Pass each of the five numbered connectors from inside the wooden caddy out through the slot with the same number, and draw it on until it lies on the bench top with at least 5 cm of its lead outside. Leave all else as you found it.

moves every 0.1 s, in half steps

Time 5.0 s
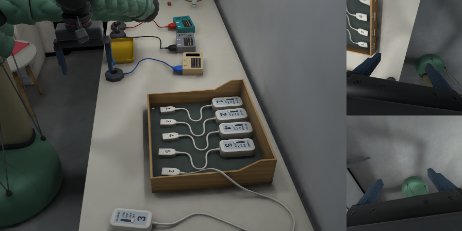C539 R295633366500600500400500492110e180593417 L440631453500600500400500492110e468630563

R498496504 L498496504
R496492503 L496490503
R497482501e512490495 L497480501e500474496
R497466501e512472495 L497464501e500458496
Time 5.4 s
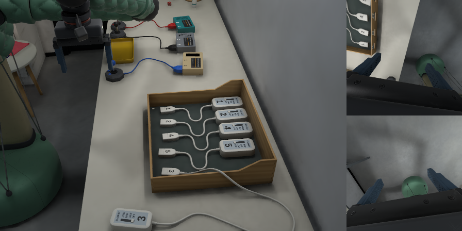C539 R295631366500600500400500492110e180592417 L440628453500600500400500492110e468629563

R498450504e514458496 L498450504e501444498
R498442504e514458496 L498442504e501442494
R496444503e514460496 L496444503e502442492
R497448501e514460496 L497446501e501442494
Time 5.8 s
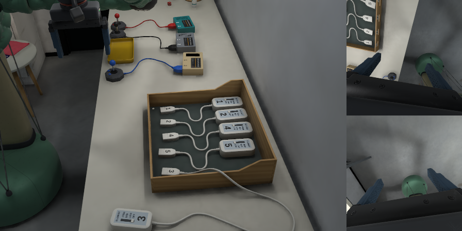C539 R295619366500600500400500492110e180581417 L440617453500600500400500492110e468619562

R497458501e514466496 L497458501e502450496
R499460502e514468496 L499458502e500454496
R499458502e514468496 L498458504e500454496
R498460504e514468496 L498460504e500454496
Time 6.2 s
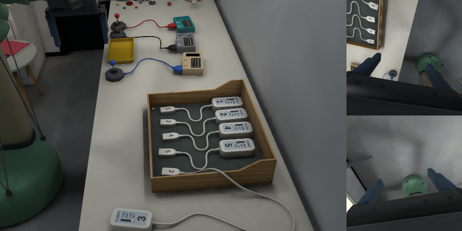C539 R295611366500600500400500492110e180573417 L440609453500600500400500492110e468611563

R496466503e512472495 L496464503e500458496
R496478503e510480494 L496478503e501466498
hold
hold
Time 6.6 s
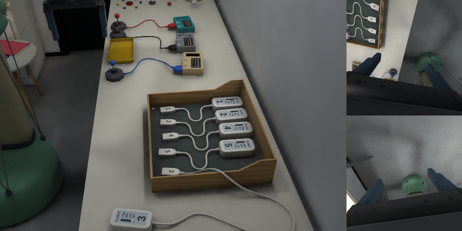C539 R295608366500600500400500492110e179568417 L440606453500600500400500492110e468606563

hold
hold
L499496502500498500460
L510510503500486500460
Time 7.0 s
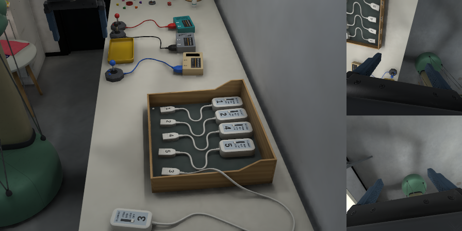C539 R295608366500600500400500492110e179568417 L440606453500600500400500491097e468606563

L523528504500472500460
L542552503498452499460
L556570501498438499466
L561578502500430500500
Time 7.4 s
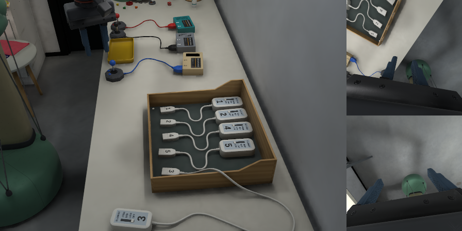C539 R295608366500600500400500492110e180568417 L450619453500600500411500455035e467614567

L561578502500428500500e494528519
L563578503500428500500e494522519
L563578503498428499500
L563578503498428499500
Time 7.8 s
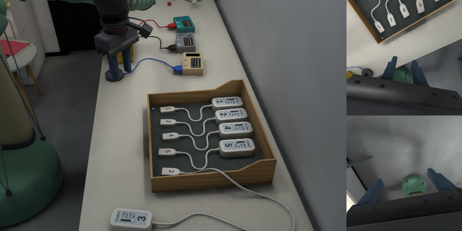C539 R295608366500600500400500492110e179568417 L464636453499600500446500416035e465622572

L563578503499430497500
L564578501501430498500
L559572501500432500500e499502506
L545554502498446499500
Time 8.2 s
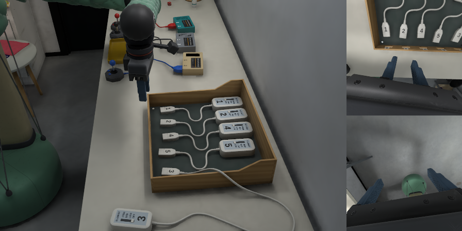C539 R295608366500600500400500492110e179568417 L477653452499600500494500400035e464627575

L529534502498462499500
L513516501498480499500
L505506503
L501500503
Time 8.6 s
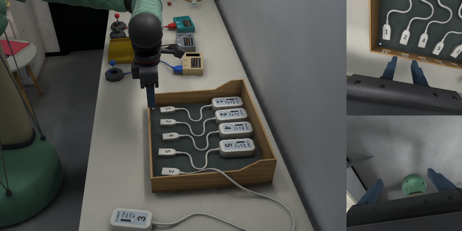C539 R295608366500600500400500492110e179568417 L480657453500600500507500400035e463628576

hold
hold
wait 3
L495492502
L494490503
